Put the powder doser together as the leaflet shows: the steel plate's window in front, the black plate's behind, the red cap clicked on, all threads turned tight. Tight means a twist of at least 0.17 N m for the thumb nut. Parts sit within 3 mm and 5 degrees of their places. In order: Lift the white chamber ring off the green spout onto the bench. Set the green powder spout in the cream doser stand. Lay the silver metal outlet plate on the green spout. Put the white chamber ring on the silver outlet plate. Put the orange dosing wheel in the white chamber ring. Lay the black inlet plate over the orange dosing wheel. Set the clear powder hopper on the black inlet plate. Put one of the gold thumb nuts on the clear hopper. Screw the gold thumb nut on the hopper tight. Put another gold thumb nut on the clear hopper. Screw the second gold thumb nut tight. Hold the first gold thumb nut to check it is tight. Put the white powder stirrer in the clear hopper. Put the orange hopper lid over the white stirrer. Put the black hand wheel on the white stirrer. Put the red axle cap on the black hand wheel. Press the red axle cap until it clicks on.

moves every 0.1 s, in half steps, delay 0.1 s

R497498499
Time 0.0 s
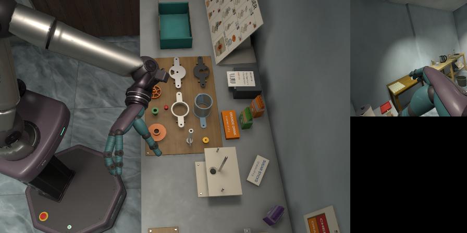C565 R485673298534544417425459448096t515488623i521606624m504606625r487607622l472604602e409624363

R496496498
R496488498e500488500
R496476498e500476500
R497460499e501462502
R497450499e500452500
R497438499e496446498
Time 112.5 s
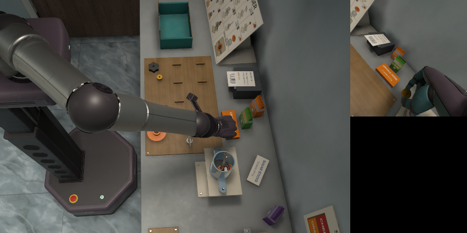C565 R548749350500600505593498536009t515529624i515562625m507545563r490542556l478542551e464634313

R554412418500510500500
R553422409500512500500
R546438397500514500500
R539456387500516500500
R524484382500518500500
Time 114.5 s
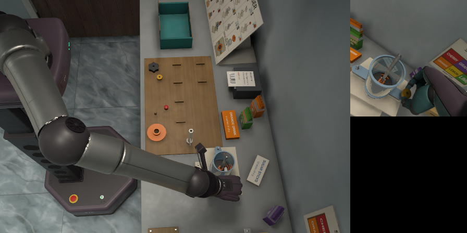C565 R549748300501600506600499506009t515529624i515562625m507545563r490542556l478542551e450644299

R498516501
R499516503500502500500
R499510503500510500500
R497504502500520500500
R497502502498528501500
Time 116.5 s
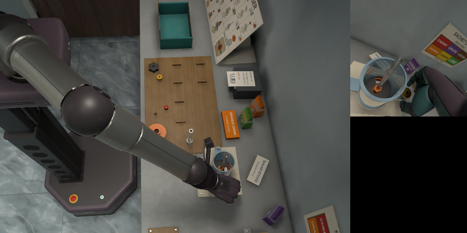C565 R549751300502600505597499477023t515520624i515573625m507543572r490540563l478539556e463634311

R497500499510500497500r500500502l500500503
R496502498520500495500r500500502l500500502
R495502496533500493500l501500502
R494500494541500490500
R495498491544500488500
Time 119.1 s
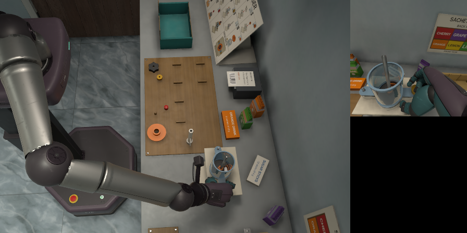C565 R547752305513586549597499476024t515520624i515574625m507543574r490540566l479539559e439662293

R459496438
R437498474
R434500518
R455500549
R481500559
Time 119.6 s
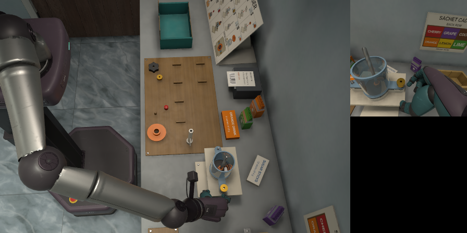C565 R540752295513586549597499476024t515520624i515573625m507543574r490540566l479539559e432663290

R513498557
R530498552
R551498535
R562500508i500508501
R554500469i499508501
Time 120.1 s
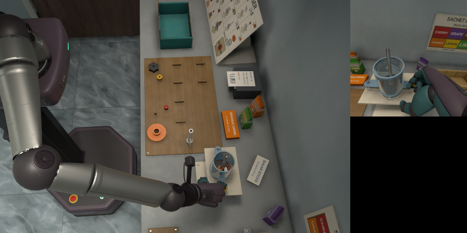C565 R541752306513586549597499476021t515520624i516567625m507543574r490540566l479539559e434660290

R530498443i500503500
R490498432i500499500
R458496439
R437500474
R434498518
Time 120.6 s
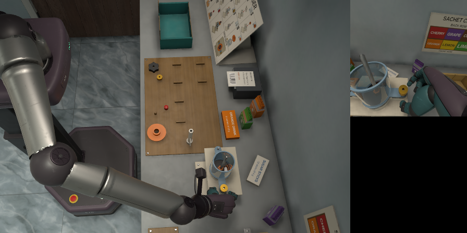C565 R546752296513586549597499476024t515520624i515574625m507543574r490540566l479539559e438664293

R455500549e459480482
R482498561e489484493
R511498558e514490504
R532498551
R550500534
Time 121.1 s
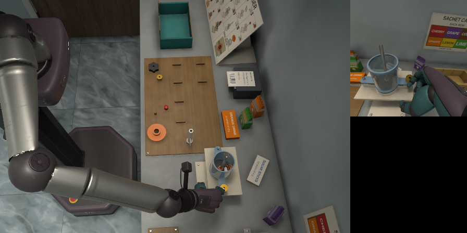C565 R538752302513586548597499476021t515520624i515569625m507543574r490540566l479539559e430660289

R562500508i500508501
R552500470i499508501
R530498443i499502500
R490496432i500499500
R459496438
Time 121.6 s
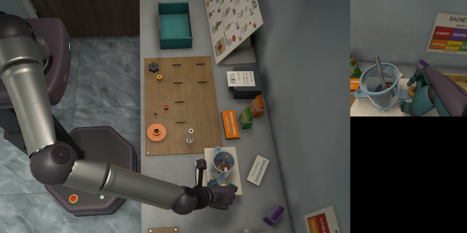C565 R548752302513586549597499476024t515520624i515575626m507543574r490540566l479539559e439664293

R437500474
R433500516
R455498549
R482498561
R513498557
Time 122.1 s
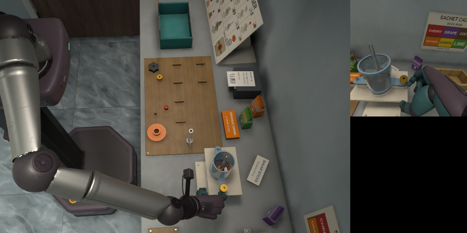C565 R538752298513586549597499476024t515520624i515573626m507543574r490540566l479539559e430662289

R530500552
R551500535
R562500508i499508501
R554500469i499508501
R530498443i499502500
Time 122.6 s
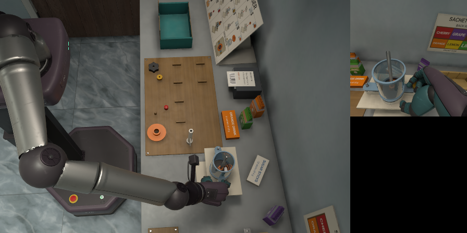C565 R543752306513586549597499476022t515520624i516570625m507543574r490540566l479539559e437661292

R490498432i500499500
R458496439
R437498474
R434498518
R454498548
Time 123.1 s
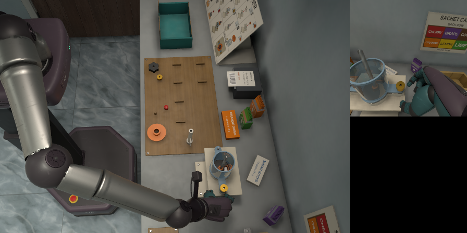C565 R543752294513586549597499476024t515520624i515574626m507543574r490540566l479539559e435664291

R481498559
R511498558
R531500554
R552500534e544512521
R564500507i500507500
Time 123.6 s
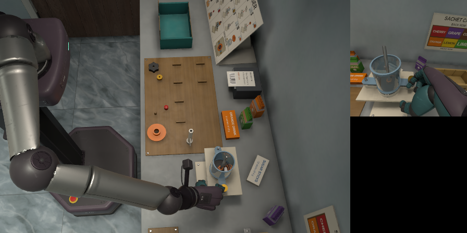C565 R539752304513586549597499476021t515520624i515567625m507543574r490540566l479539559e432660290

R554500469i499508500
R533498449i500502500
R509496456
R500494479i500498500
R497496499
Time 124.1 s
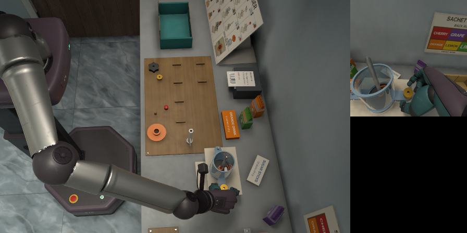C565 R549752300513586549597499476024t515520624i515574625m507543574r490540566l479539559e440665294

Ri500499500
hold
hold
R475498477
R454498460
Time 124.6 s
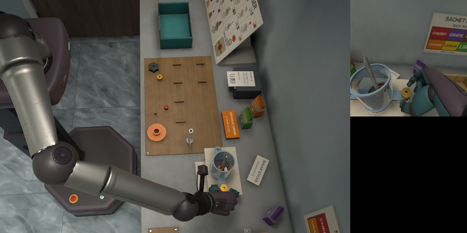C565 R549752299513586549597499476024t515520624i515573625m507543574r490540566l479539559e440665294

R434498474
R434498513
R456498548
R482500561
R512498560
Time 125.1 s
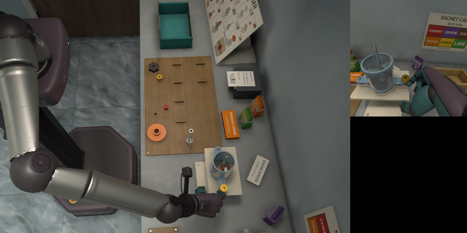C565 R538752299513586549597499476023t515520624i515573625m507543574r490540566l479539559e430662289

R530498552
R550500534
R561500506i500507501
R552500470
R528498444i499502500
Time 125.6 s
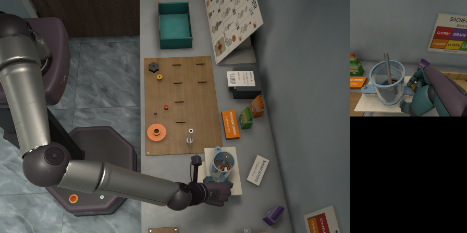C565 R545752306513586549597499476023t515520624i515572625m507543574r490540566l479539559e437661292

R489498430i500499500
R458496436
R437498474
R434498518
R455500549
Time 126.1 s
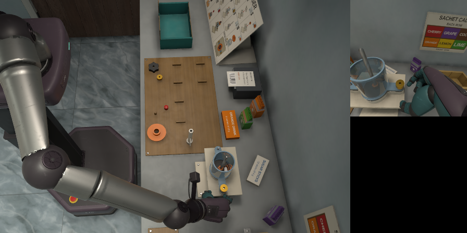C565 R542752295513586549597499476024t515520624i515573626m507543574r490540566l479539559e435664291

R482500561
R511498558
R531498554i500501500
R552498534
R562500508i499507501
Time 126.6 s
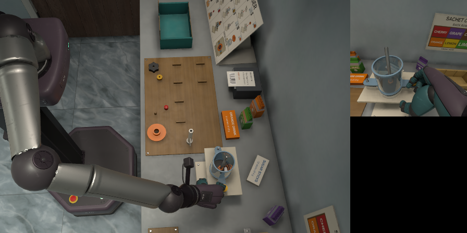C565 R540752306513586549597499476021t515520624i516568625m507543574r490540566l479539559e432660290

R552500470i499507501
R528498444i500501500e520534514
R490496432
R458498436
R437500474i500499500
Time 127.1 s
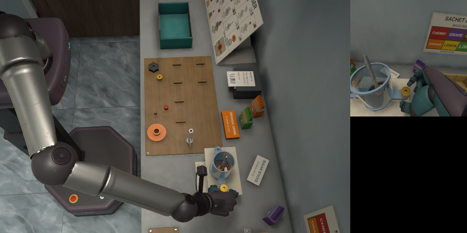C565 R547752297513586549597499476024t515520624i515574625m507543574r490540566l479539559e439664293

R434498518
R455498549
R481498559
R511498558
R530498552
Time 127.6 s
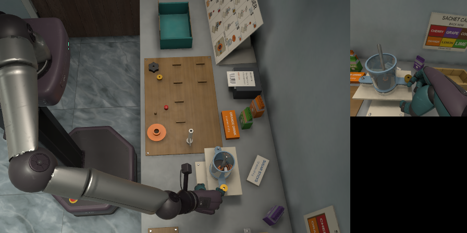C565 R538752301513586548597499476023t515520624i515571625m507543574r490540566l479539559e430661289

R551500535
R562500508i500507501
R554500469i500506500
R530498443i500503500
R490498432i499500500
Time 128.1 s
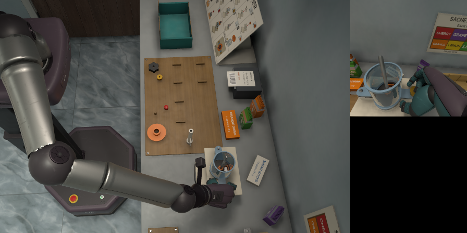C565 R547752305513586549597499476024t515520624i515574625m507543574r490540566l479539559e439662293

R458498439i500499500
R437498474
R434498518i500499500
R455498549
R480500560
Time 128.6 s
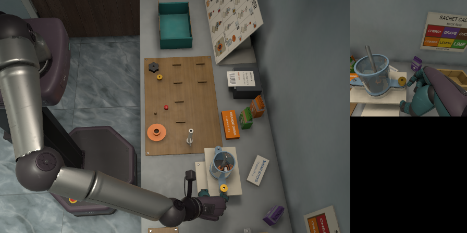C565 R539752297513586549597499476024t515520624i515574625m507543574r490540566l479539559e432663290

R511498558
R530500552
R552498534
R562500508i500508501
R554500469i500507501
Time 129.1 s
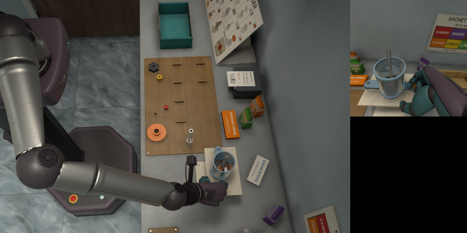C565 R543752306513586549597499476022t515520624i515570625m507543574r490540566l479539559e434660290

R530498443i500502500
R490496432
R458496439i500499500
R437498474i500499500e441498474
R434500518
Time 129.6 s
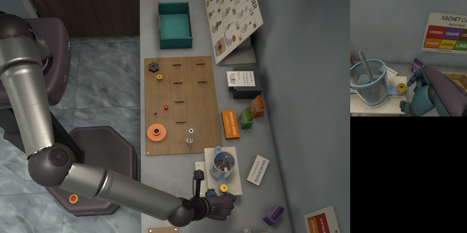C565 R544752295513586549597499476024t515520624i515574625m507543574r490540566l479539559e438664293

R455498549
R482500561
R513498557
R532498551
R550498538
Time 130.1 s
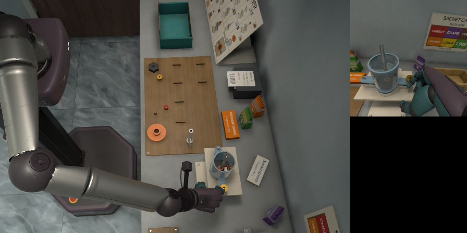C565 R538752302514587548597498475021t515520624i515568625m507543574r490540566l479539559e430661289

R564500518i500510501
R553502472i499508501
R533500449i499503500
R511496455i500499500
R501492481
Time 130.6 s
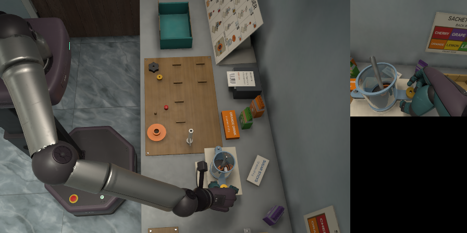C565 R549752301513586549597499476024t515520624i515575625m507543574r490540566l479539559e440664293

hold
hold
hold
hold
R477500476
R455500459
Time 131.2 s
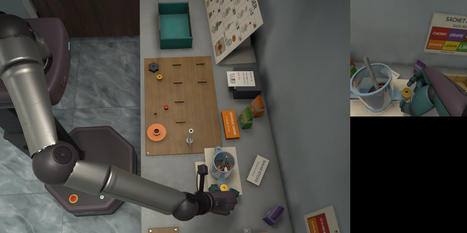C565 R549752299513586549597499476024t515520624i515574625m507543574r490540566l479539559e440664294

R437500474
R435498515
R456498548
R483498558
R512498556
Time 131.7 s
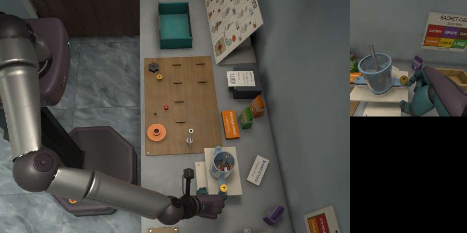C565 R538752298513586549597499476024t515520624i515574625m507543574r490540566l479539559e431662289

R530500556
R552500537
R561500509i500507501
R552500470i499506501
R528498444i500501500
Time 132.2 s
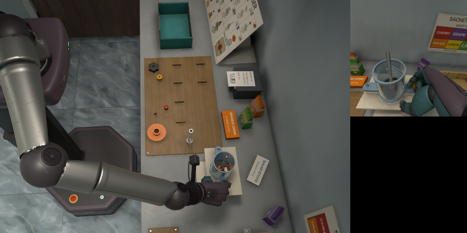C565 R545752306513586549597499476023t515520624i515572625m507543574r490540566l479539559e437661292

R489498433
R458496439
R438498476
R437498518
R456500548
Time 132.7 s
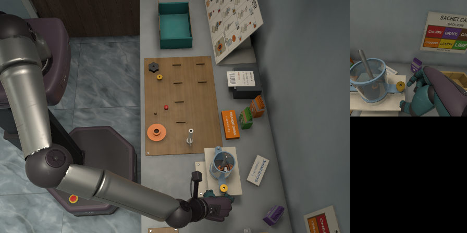C565 R543752294513586549597499476024t515520624i515573625m507543574r490540566l479539559e435664291

R483498558
R512498556
R532498555e530498512
R551498535
R561500509i499507501
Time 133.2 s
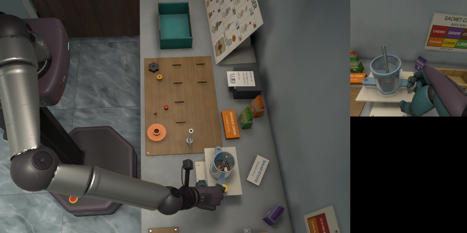C565 R539752304513586549597499476020t515520624i516567624m507543574r490540566l479539559e432660290

R550500471
R526498445
R488498431i500499500
R458498436i500499500
R439500475
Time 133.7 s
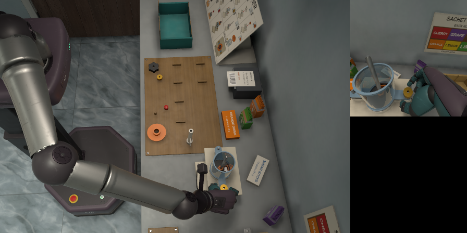C565 R548752299513586549597499476024t515520624i515574625m507543574r490540566l479539559e439664293

R437498518
R457498550
R481498559
R512498556
R531498554
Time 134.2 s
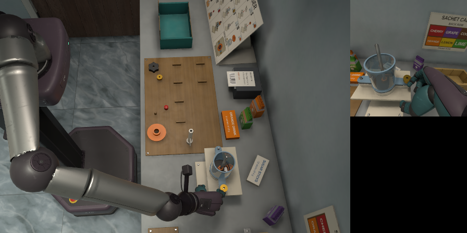C565 R538752300513587548597499476023t515520624i514572625m507543574r490540566l479539559e430661289

R551498535i501505501
R561500509i500508501
R550500471i500507501
R528498444i500501500
R490496432i500499500
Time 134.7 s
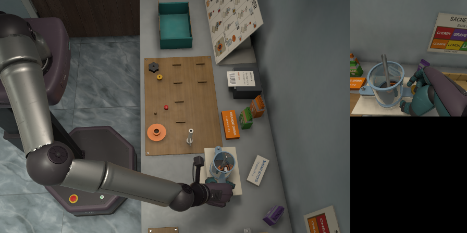C565 R547752305513586549597499476024t515520624i515574625m507543574r490540566l479539559e439662293

R458498436
R438498476
R435500519
R457498550
R483498558
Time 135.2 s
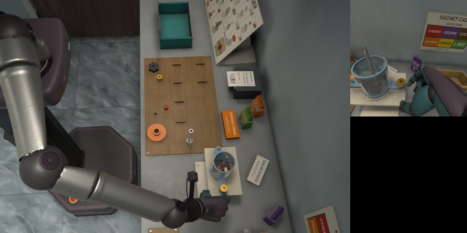C565 R542752295513586549597499476024t515520624i515574626m507543574r490540566l479539559e433663290

R512498556
R531498554
R551498535
R560500507i499507501e546520524
R550500471i499505500
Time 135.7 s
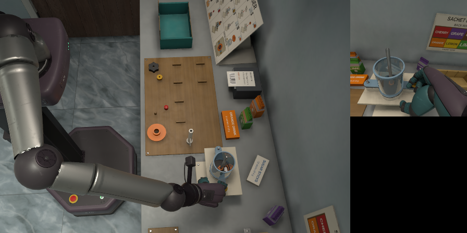C565 R542752306513586549597499476022t515520624i516570625m507543574r490540566l479539559e435660291

R526498445i500501500
R490498432
R459498438i500499500
R439498475
R437498518
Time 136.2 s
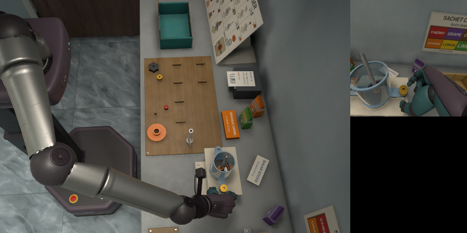C565 R546752296513586549597499476024t515520624i515574625m507543574r490540566l479539559e438665293

R455498549
R481500559
R512498556
R531498554
R551498535
